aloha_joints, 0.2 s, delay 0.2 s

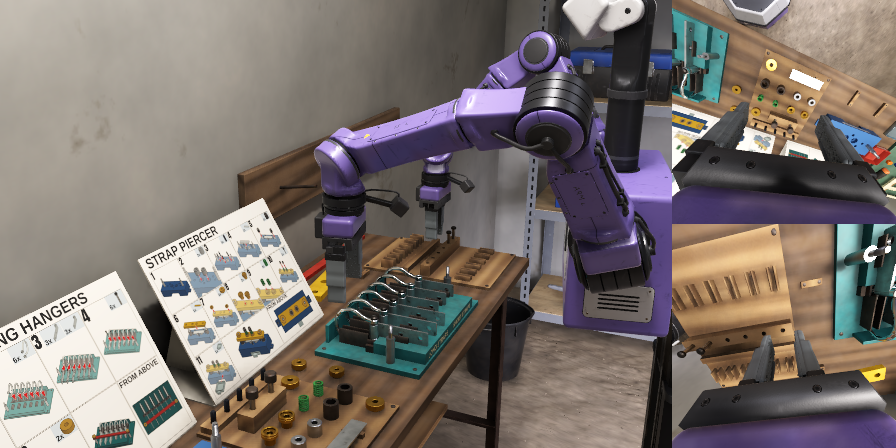R joints 158 22 -16 113 -8 -47 16, 432 -404 117, 0 1 -100, 20 98 1, 30. L joints 163 29 14 103 -10 -82 43, 479 284 261, 0 0 -100, 0 100 0, 94. Torso joints 719. Base. Camera 177 1411 759, 26 -91 -32, -96 -26 -2
[2.852, 0.501, 0.247, 1.803, -0.173, -1.432, 0.759, 1.00, 2.755, 0.389, -0.278, 1.974, -0.140, -0.826, 0.278, 0.32, 0.719, 0.000, 0.000, 0.000]

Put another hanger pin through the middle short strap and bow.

[2.852, 0.501, 0.247, 1.803, -0.174, -1.432, 0.759, 1.00, 2.771, 0.575, -0.456, 1.766, -0.172, -0.943, 0.091, 0.32, 0.719, 0.000, 0.000, 0.000]
